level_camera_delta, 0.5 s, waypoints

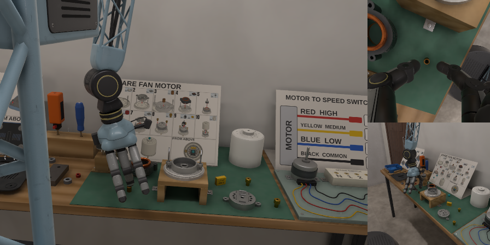R -134 447 826, 23 97 6, 30 -1 -95, 30, tips 0 -28 176, 30 125 157, 0 25 178, -30 121 160. Base. Camera 1285, 2 32 95, 100 -6 0

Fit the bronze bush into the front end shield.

R502516504501500501493t500503500i500500500m500498500r500502498
